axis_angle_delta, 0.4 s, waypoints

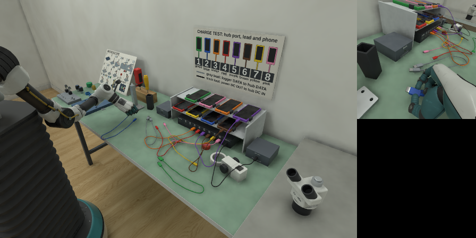R 538 -375 786, 42 -12 -90, -28 -96 0, 4, tips 18 33 107, 19 59 108, 7 44 66, -10 40 59, -21 40 54. Base. Camera -517 -938 1442, 82 22 -52, 23 -97 -4

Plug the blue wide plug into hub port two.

position: 0.0 0.0 0.8; rotation: -0.09 -0.02 1.00 0.8; gripper: 0.0; thumb: 0.0 0.8 -0.4; index: 0.1 -0.8 -0.5; middle: 0.0 0.1 -0.3; ring: 0.0 0.2 -0.3; little: 0.0 0.2 -0.3
base: 0.0 0.0 0.0
